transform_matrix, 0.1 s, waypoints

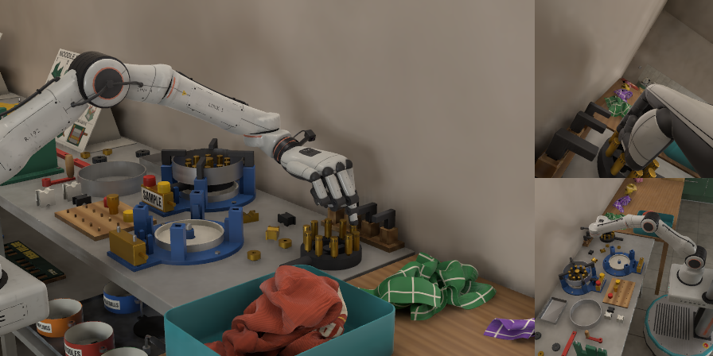R 775 -348 883, 9 -48 -88, -5 -88 47, 0, tips 30 62 114, 24 69 177, 9 62 105, -14 57 94, -32 55 85. Base. Camera -455 -1437 1513, 64 70 -31, 74 -68 -1
matrix: 0.995 -0.053 0.087 0.775 -0.005 -0.880 -0.476 -0.348 0.101 0.473 -0.875 0.883; gripper: 0.000; thumb: 0.030 0.062 0.114; index: 0.024 0.069 0.177; middle: 0.009 0.062 0.105; ring: -0.014 0.057 0.094; little: -0.032 0.055 0.085
base: 0.000 0.000 0.000

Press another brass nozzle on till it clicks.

matrix: 0.996 -0.049 0.081 0.773 -0.005 -0.882 -0.471 -0.347 0.094 0.468 -0.879 0.862; thumb: 0.030 0.063 0.114; index: 0.024 0.067 0.177; middle: 0.008 0.062 0.105; little: -0.031 0.055 0.085
